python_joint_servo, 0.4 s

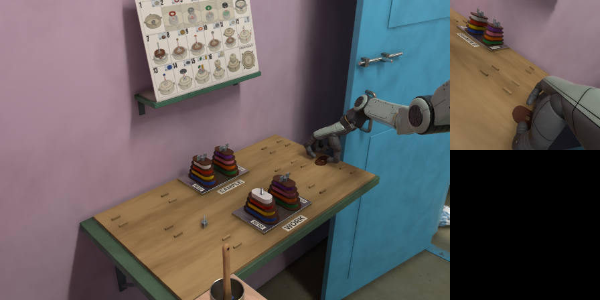R joints 15 38 40 35 -59 -52, 751 -51 18, -8 14 -99, 89 45 -1, 27, tips 22 24 129, 22 88 130, 8 53 90, -13 48 80. Torso joints 778. Base. Camera -330 842 777, 81 -37 -46, -43 -90 -2
arm.servo_j([0.258, 0.665, 0.705, 0.609, -1.030, -0.901])
arm.gripper.move(0.027)
arm.move_thumb(0.022, 0.024, 0.129)
arm.move_index(0.022, 0.088, 0.130)
arm.move_middle(0.008, 0.053, 0.090)
arm.move_ring(-0.013, 0.048, 0.080)
torso.move(0.778)
base.move(0.000, 0.000, 0.000)

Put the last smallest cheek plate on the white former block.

arm.servo_j([0.258, 0.685, 0.635, 0.627, -0.987, -0.935])
arm.gripper.move(0.020)
arm.move_thumb(0.022, 0.029, 0.129)
arm.move_index(0.022, 0.083, 0.130)
arm.move_middle(0.008, 0.052, 0.089)
